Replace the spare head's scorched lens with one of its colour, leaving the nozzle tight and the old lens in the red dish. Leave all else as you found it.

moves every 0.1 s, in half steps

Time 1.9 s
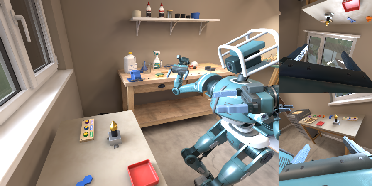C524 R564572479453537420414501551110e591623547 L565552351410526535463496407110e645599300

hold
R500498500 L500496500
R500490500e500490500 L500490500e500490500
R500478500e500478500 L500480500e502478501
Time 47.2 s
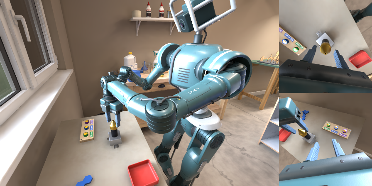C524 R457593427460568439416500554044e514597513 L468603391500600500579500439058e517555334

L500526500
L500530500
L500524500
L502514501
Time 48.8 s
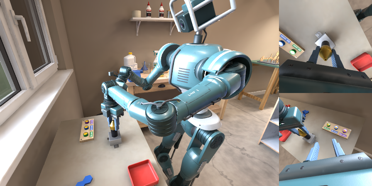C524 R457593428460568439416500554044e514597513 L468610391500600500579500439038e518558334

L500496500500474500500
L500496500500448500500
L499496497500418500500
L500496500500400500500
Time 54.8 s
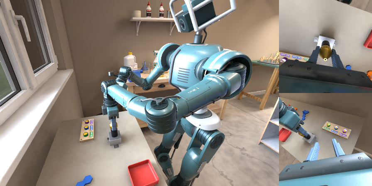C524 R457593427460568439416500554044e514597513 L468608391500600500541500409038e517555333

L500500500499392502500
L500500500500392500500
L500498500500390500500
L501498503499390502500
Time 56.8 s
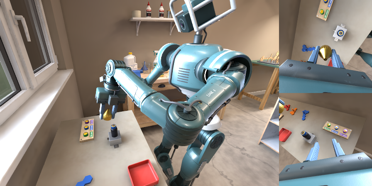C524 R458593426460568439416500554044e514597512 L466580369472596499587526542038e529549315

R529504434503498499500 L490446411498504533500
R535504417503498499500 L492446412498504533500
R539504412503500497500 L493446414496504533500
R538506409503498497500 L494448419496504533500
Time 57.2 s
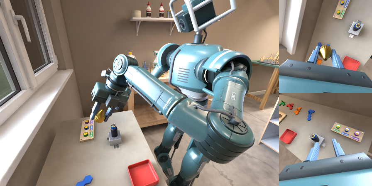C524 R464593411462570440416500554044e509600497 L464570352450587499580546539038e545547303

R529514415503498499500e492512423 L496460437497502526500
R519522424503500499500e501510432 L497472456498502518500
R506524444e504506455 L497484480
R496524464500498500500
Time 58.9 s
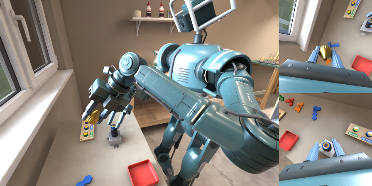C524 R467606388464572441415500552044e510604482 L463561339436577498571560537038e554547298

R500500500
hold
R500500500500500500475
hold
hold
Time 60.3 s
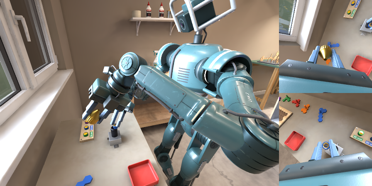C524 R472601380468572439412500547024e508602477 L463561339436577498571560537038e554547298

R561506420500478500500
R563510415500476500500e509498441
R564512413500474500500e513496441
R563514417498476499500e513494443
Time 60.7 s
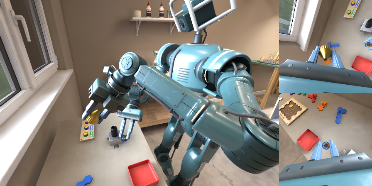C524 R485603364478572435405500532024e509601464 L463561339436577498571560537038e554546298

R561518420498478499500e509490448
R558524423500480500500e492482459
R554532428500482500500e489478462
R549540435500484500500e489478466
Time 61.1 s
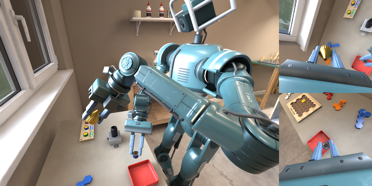C524 R499610344489572432401500515024e509598453 L463561339436577498571560537038e554547298

R545542442498486499500e488476470
R534538455498488499500e487478476
R524530470500492500500e496488482
R512516485e502496490
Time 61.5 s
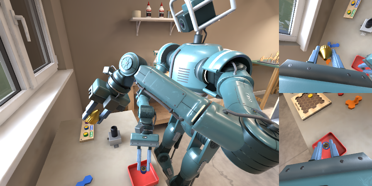C524 R506618335494572431400500508024e507593447 L463562339436577498571560537038e554546298

hold
hold
hold
hold
R500514500
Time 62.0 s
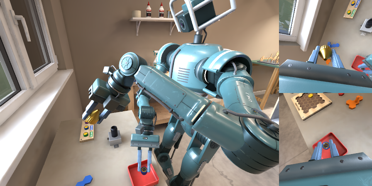C524 R506618335494572431400500508024e507593447 L463561339436577498571560537038e554546298

R500528500
R499532502
R499528502
R500520500
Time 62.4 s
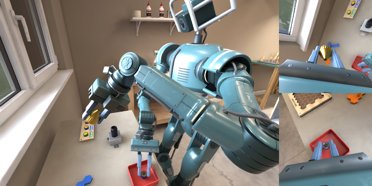C524 R506624335494572431400500508024e508595448 L463561339436577498571560537038e554546298

R500514500
hold
R502504501
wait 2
R500504500501500498519
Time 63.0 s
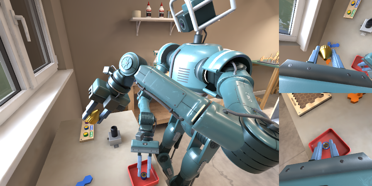C524 R506625335494572431400500508024e509595448 L463561339436577498571560537038e554546298

hold
hold
hold
hold
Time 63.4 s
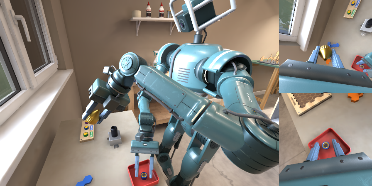C524 R506626335495572431400500508043e509595448 L463561339436577498571560537038e554546298

hold
R500488500
R500464500
R491442507500502500500
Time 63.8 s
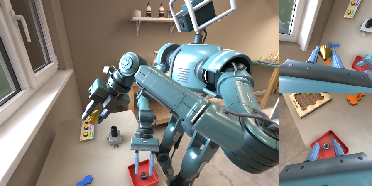C524 R506622335495572431400500508043e508594448 L463561339436577498571560537038e554546298

R475426523500506500500
R453430540497512501500
R433448554497516501500 L500500500
R423466563497520501500
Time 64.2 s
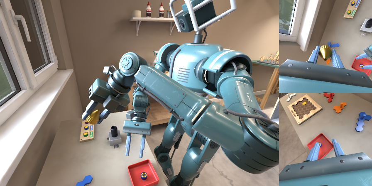C524 R494607345487571431402500518043e502592453 L463561339436577498571560537038e554546298

R419472568497520501500
R419478568498520499500
R419484568498520499500
R419490570500522500500
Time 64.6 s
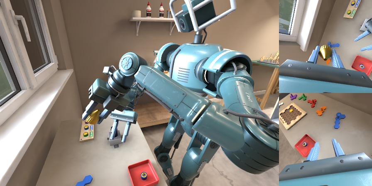C524 R478603359478570432405500531043e497592466 L463562339436577498571560537038e554546298

R418496572500522500500e493502553
R416498571499520502500
R419502570499520502500
R419504570500522500500
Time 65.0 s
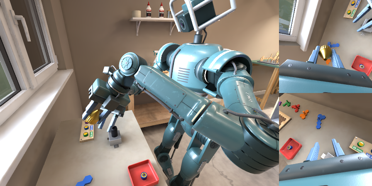C524 R458602377466569437412500548043e495591478 L463562339436577498571560537038e554546298

R419506570500522500500
R421510569500520500500
R424518568503520499500
R427526565503518499500
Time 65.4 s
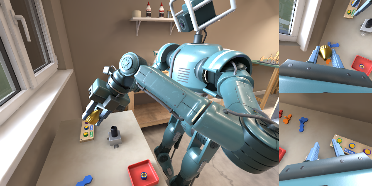C524 R441605392457570443421500561043e494590488 L463562339436577498571560537038e554546298

R433532561502518501500
R438538558503518499500
R439540554503516499500
R449540547503512499500
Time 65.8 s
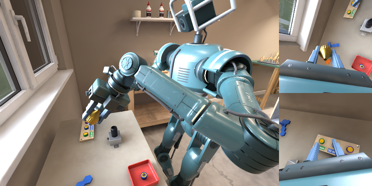C524 R427614405451571450429500570043e495590493 L463562339436577498571560537038e554546298

R463534536501510498500
R477522523501508498500
R490508509
hold
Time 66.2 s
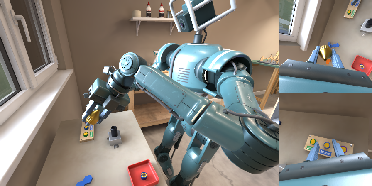C524 R423618409450572453432500573043e495590494 L463562339436577498571560537038e554546298

hold
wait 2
R499508497
R497518497
R497524497
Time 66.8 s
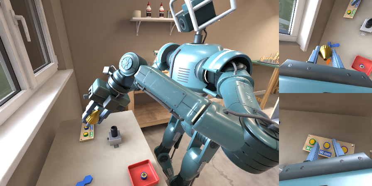C524 R422620408450572453432500573043e496590493 L463562339436577498571560537038e554546298

R497522497
R497520497
R497516497
R498510499
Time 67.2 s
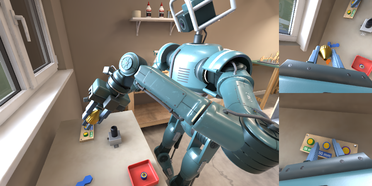C524 R422624407450572453432500573043e496591492 L463562339436577498571560537038e554546298

hold
hold
R500500500499500502476
hold
hold
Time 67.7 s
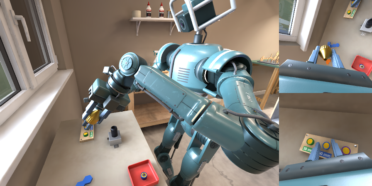C524 R422624407449572452432500573032e496591492 L463562339436577498571560537038e554546298

hold
hold
hold
R502498501
R503486499
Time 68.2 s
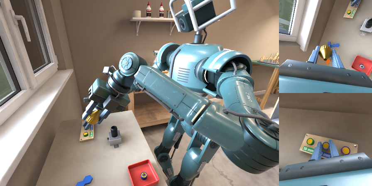C524 R422624408449572453432500573024e496591492 L463562339436577498571560537038e554546298

R504468500
R510438495
R519418490
R539414480501496498500
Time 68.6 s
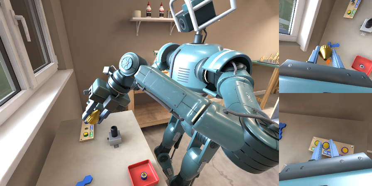C524 R425610406449572452432500573024e494589493 L463562339436577498571560537038e554546298

R562426472501490498500
R581448464500486500500
R596470459500482500500
R602484454500480500500
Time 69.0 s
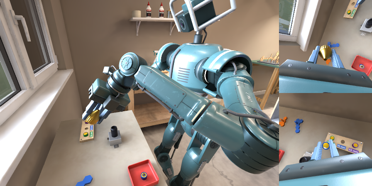C524 R444599398455572447424500565024e494588492 L463562339436577498571560537038e554546298

R603490453500480500500
R599496456500482500500
R592504459501484498500
R563520472501488498500
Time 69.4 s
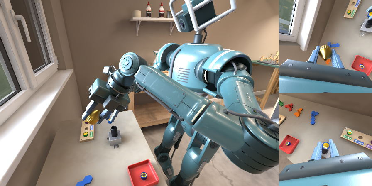C524 R465599388462572442416500554024e496592488 L463562339436577498571560537038e554546298

R530532488500494500500
R510524497
hold
R500500500
hold
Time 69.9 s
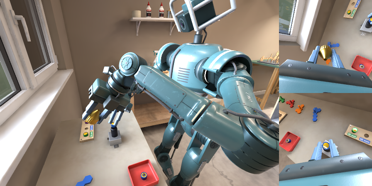C524 R467604388463572441415500553024e498594488 L463562339436577498571560537038e554546298

hold
R500504500
R500506500
R500508500
hold
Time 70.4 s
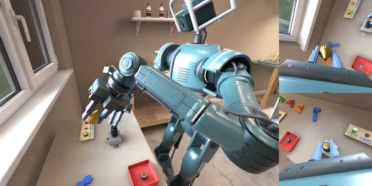C524 R467605387463572441415500553024e499594488 L463562339436577498571560537038e554546298

R499504502
R499504502
hold
R498504499
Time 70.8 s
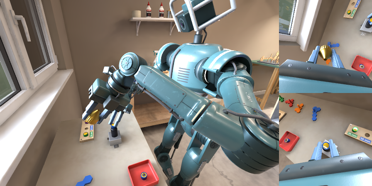C524 R467605388463572441415500553024e499594489 L463562339436577498571560537038e554546298

R500506500
R500508500
R498508499
R500504500
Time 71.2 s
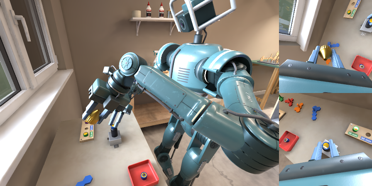C524 R467607388463572441415500553024e499595489 L463562339436577498571560537038e554546298

hold
hold
R500502500500500500518
hold
hold
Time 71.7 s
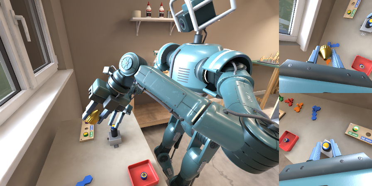C524 R467607388463572441415500553036e500595489 L463562339436577498571560537038e554546298

hold
hold
hold
R502490505
R508476514
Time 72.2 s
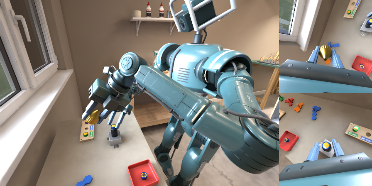C524 R467607388463572441415500553042e499595489 L463562339436577498571560537038e554546298

R508464531 L501506509499500497500
R505458549 L502516529500500489500
R493462566498500499500 L504528553501500481500
R477474579497500501500 L505540572501498473500
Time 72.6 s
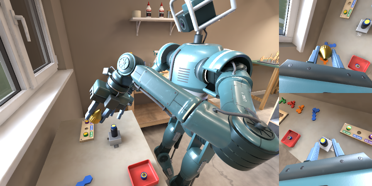C524 R468598398463572441415500553042e498592498 L463565345442582499576554537038e549547301

R471484585497500503500 L506548581502498467500
R468484586497502503500 L507548586500500466500
R467484584497502501500 L509550586500500466500
R468486582497502501500 L511550587502500467500
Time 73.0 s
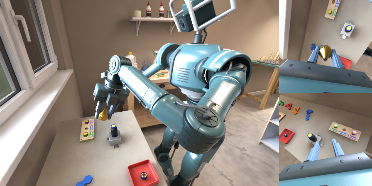C524 R462594415461570440416500554042e503585517 L465575362462593498586536537038e532549312

R474488571 L509548586502500467500
R481490551497500501500 L509548586502500467500
R488494527 L507550579501500468500
L507556569501500475500
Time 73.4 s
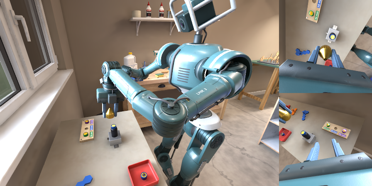C524 R457592429460568438416500554042e507578528 L467587383491600499592509537038e520552328

R499500502 L505560549502500482500
L504562525502500490500
L501558509
L499548502
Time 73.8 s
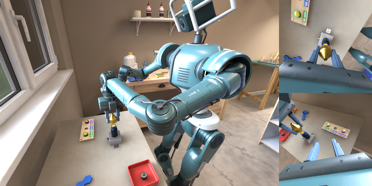C524 R457592429460568439416500554042e507578528 L468601390500600500593500537038e517558335

L500532500
hold
L500502500
hold
hold
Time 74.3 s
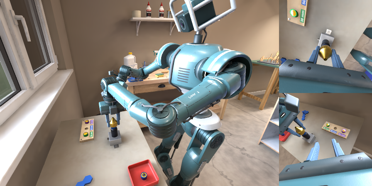C524 R457592429460568439416500554042e507578528 L468605390500600500593500537038e518560335

L501510498
L501520498
L500522500
L500516500500504500500
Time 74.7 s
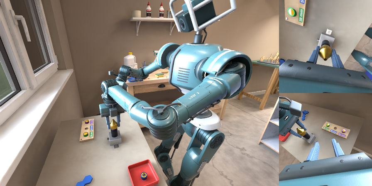C524 R457592429460568439416500554042e507578528 L468608390500600500593500537038e519562335

L500508500500526500500
L500506500499554497500
L501502498499582497500
L501502498498602499500
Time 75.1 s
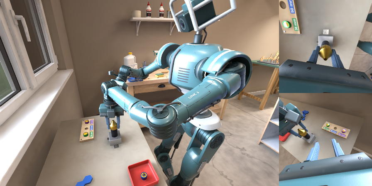C524 R457592429460568439416500554042e507578528 L468609390500600500600500500038e518560334

L501502498499608497500
L501502498499608497500
L503502499499608497500
L503502499499610497500
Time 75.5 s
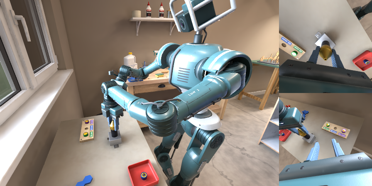C524 R457592429460568439416500554042e507578528 L468609391499600501575501434038e518557333

L503502499499610497500
L503502499497610497500
L503502499496610499500
L503502497496610499500
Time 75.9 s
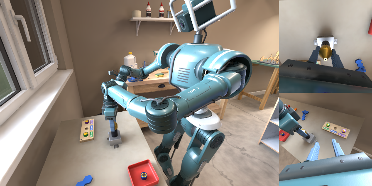C524 R457592429460568439416500554042e507578528 L468609391499600501501501400038e517554333

L501502496496610499500
L501502496496610499500
L501500496496608499500
L501500496496608499500
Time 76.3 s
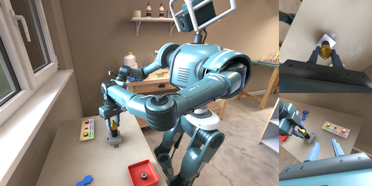C524 R457592429460568439416500554042e507578528 L468610391500600501420501440038e517552333

L501498496496610499500
L501498496498610499500
L501498496498610499500
L501496496498608499500
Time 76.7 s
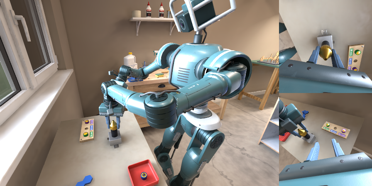C524 R457592429460568439416500554042e507578528 L468610391500600501402500519038e516549333

L501496496498608499500
L499494497498610499500
L499494497498610499500
L499494497498608499500
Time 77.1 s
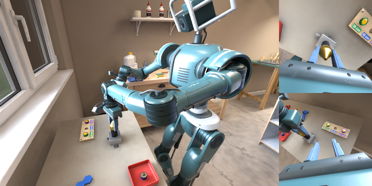C524 R457592429460568439416500554042e507578528 L468610391500600501448499586038e516548332

L499492497498608499500
L499492497498602499500
L499492497498564499500
hold
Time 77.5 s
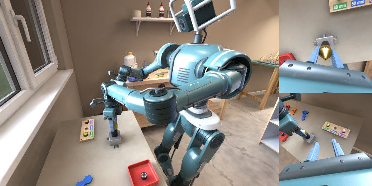C524 R457592429460568439416500554042e507578528 L468610391500600501514499599038e516547332

hold
L499492497497500501500
hold
hold
L499492497497472501510
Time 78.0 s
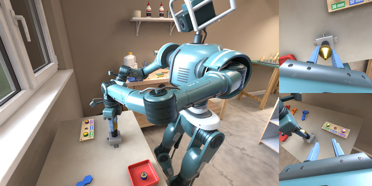C524 R457592429460568439416500554042e507578528 L468610391500600501516499599038e516547332

L499492497497442501509
L498492499497416501500
L499500502500400500500
L499502502500392500500
